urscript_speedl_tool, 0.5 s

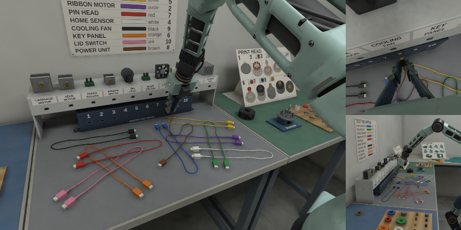R 17 400 783, -19 90 38, 89 0 45, 15. Base. Camera 1263, 3 49 87, 100 -6 0

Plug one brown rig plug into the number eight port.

speedl(in_tool([0.016, 0.000, 0.017, 0.00, 0.00, -0.01]), a=5)
rq_move(255)
set_base([0.000, 0.000, 0.000])
